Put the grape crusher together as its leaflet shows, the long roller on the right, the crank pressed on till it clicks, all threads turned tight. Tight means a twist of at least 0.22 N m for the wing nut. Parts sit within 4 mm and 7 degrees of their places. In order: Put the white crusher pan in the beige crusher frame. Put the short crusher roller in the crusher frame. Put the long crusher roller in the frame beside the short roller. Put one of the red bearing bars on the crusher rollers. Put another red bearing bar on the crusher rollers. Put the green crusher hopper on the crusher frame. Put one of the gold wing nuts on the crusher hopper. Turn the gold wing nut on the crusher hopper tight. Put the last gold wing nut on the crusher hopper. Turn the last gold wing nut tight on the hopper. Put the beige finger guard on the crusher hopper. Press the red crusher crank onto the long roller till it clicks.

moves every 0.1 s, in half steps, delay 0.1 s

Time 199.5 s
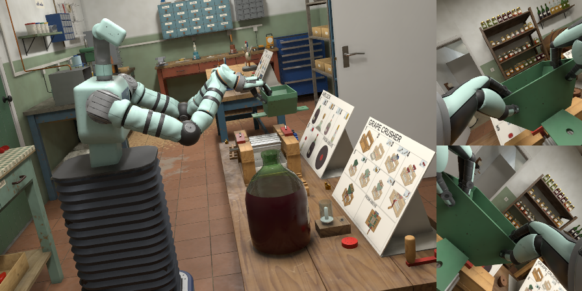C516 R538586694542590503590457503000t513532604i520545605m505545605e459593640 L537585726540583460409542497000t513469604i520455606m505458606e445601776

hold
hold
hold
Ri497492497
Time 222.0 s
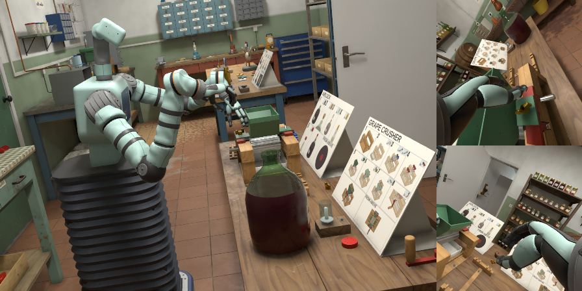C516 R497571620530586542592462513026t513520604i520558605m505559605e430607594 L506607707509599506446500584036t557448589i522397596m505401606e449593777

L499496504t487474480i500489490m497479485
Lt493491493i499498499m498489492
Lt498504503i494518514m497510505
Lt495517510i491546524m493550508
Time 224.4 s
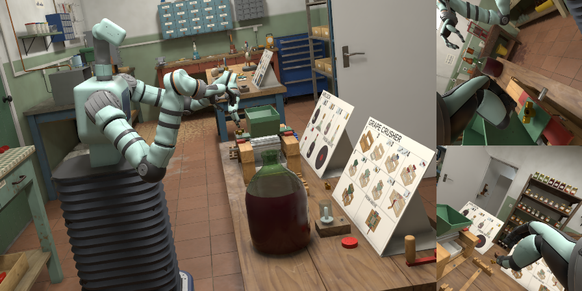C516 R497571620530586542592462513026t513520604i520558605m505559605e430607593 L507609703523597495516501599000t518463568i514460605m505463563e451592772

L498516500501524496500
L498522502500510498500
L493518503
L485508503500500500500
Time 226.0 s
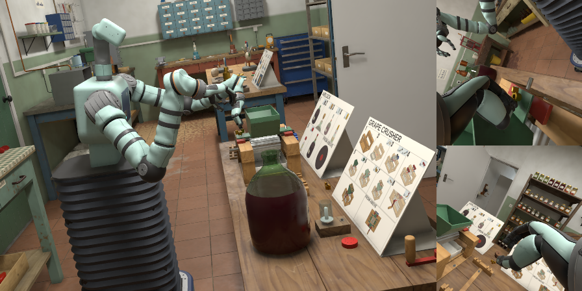C516 R497571620530586542592462513026t513520604i520558605m505559605e431607593 L511615710524597492530500595000t518463568i515463603m505463563e451592773

L494496470
L482496471i499496502
L472498479
L465498490
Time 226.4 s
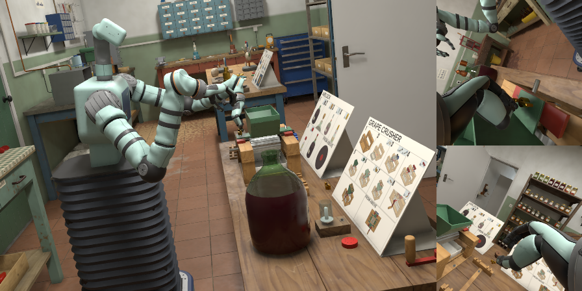C516 R498571620530586542592462513026t513520604i520558605m505559605e430607593 L509615704524597493530500595000t518463568i515464603m505463563e452592769

L465498502i499497501
L468498515i499497501
L478498526i499497501e486514517
L489498532i499497501
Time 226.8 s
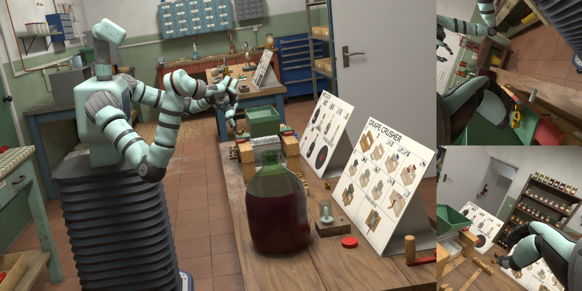C516 R497571620530586542592462513026t513520604i520558605m505559605e430607593 L503615705525597493530500595000t518463568i514459605m505463563e450595773

L501498531i500499500
L512498529i500502499
L522498521
L528498510i501507498
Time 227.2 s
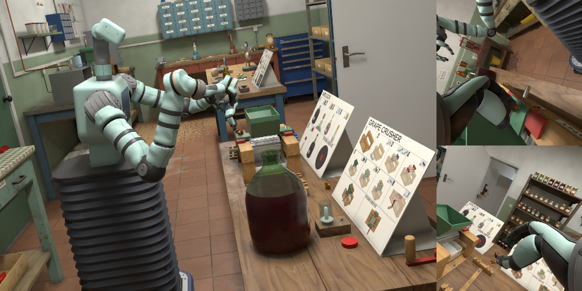C516 R497571620530586542592462513026t513520604i520558605m505559605e430607593 L504615711524597492530500595000t518463567i514455606m505463563e448596776

L529498498i500504499
L527498488i500503499
L517496477
L507496471
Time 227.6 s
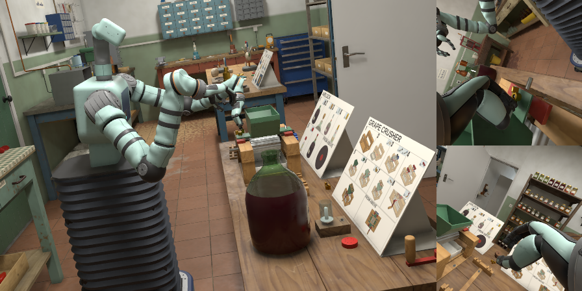C516 R497571620530586542592462513026t513520604i520558605m505559605e430607594 L511615710524597493530500595000t518463567i515463603m505463562e451593772

L499496475
Li499495502
Li499494502
L496498499
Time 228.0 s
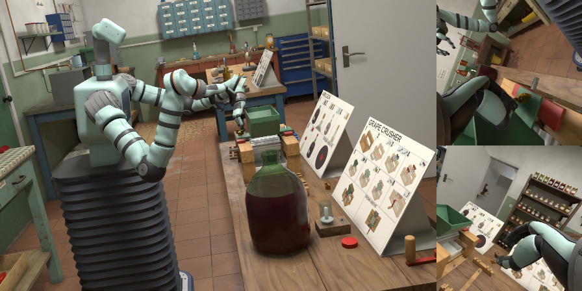C516 R497571620530586542592462513026t513520604i520558605m505559605e430607593 L511615706524597493530500595000t518463567i515464603m505463562e452592769

Li499493502
hold
L488498491i498492503
L480498481i498490503
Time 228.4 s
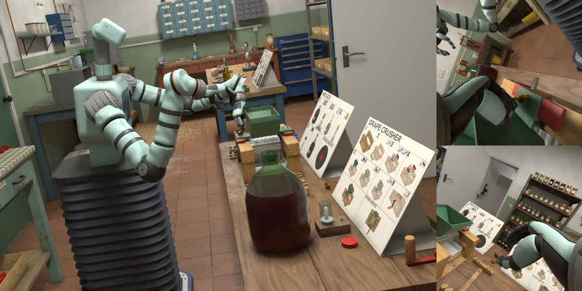C516 R497571620530586542592462513026t513520604i520558605m505559605e430607593 L511615706524597493530500595000t518463567i515463603m505463563e452592769

L471498483i499494502
L464498494i498492502
L467498509i499500500
L473498521i500503499
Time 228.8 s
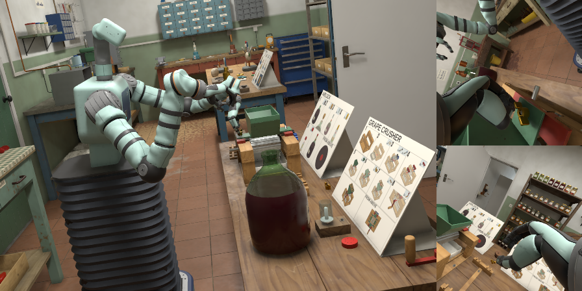C516 R497571620530586542592462513026t513520604i520558605m505559605e430607593 L505615703525597493530500595000t518463567i513454606m505463563e451594770

L483498529i501507498
L493498531i501508498
L506498530i500500501
L515498526i500500501
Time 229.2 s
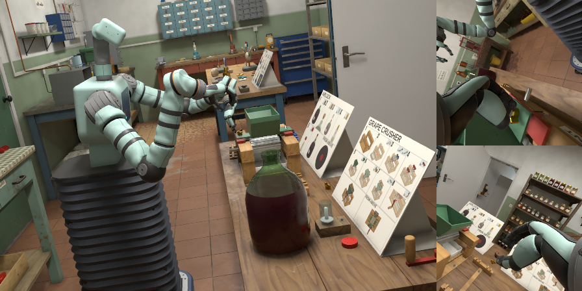C516 R497571620530586542592462513026t513520604i520558605m505559605e430607593 L503615709525597492530500595000t518463567i514460604m505463562e448596776

L523498515i500501500
L527498506i500502499
L526496495
L522496484
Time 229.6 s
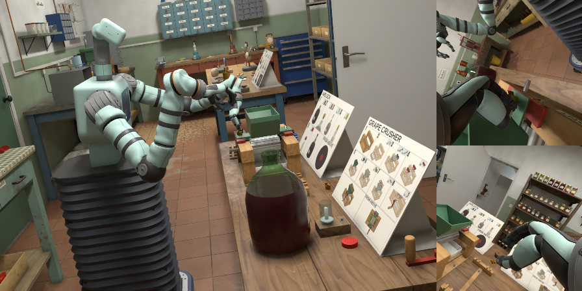C516 R497571620530586542592462513026t513520604i520558605m505559605e430607593 L508616711524597492530500595000t518463567i515461604m505463562e450594775

L514496474i500498501
L503496470i500498501
L490496471
L479498475i499496501
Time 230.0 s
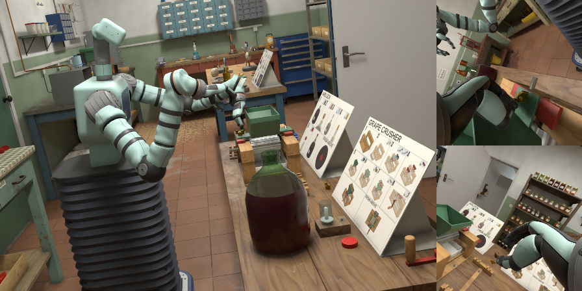C516 R498571620530586542592462513026t513520604i520558605m505559605e430607593 L511615706524597493530500595000t518463568i515465603m505463562e452592770

L471498481i499494502
L465498492
L466498507i499495502
L471498520i499494502e485518519
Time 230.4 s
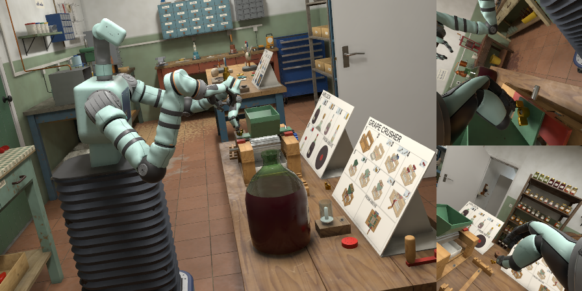C516 R497571620530586542592462513026t513520604i520558605m505559605e430607593 L505615703525597493530500595000t518463568i515461604m505463562e451594771

L481498529i499494502
L493498533i499497501
L505498532i500499500
L514498528i500503499
